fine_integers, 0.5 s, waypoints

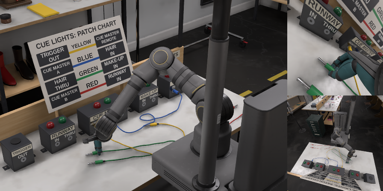R 441 232 12, 0 5 -100, 90 -44 -2, 8, tips 13 29 104, 18 51 106, 3 49 105. Base. Camera -758 1016 1120, 65 -56 -51, -65 -76 0
44095,23150,1242,-26259,-16445,-336,775,1281,2926,10408,1793,5059,10565,326,4861,10480,0,0,0

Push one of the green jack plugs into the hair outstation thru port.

44012,23156,2990,-26139,-16616,-171,0,1472,4581,9851,1710,3870,10162,333,4399,10303,-5,16,0
